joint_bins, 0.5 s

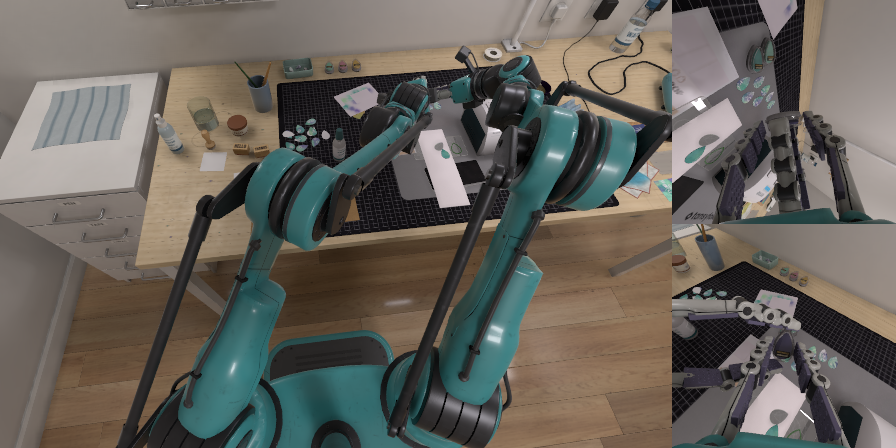R joints 27 43 121 46 68 117, 748 -350 894, 63 43 -65, 49 -87 -10, 31. L joints -37 52 117 -7 34 -54, 750 -336 891, 70 -44 -56, 67 14 73, 58. Torso joints 24. Camera 41 -11 1513, 48 -6 -88, -12 -99 0

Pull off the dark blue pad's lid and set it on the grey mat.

128 128 128 128 128 128 47 127 131 126 127 128 129 126 128
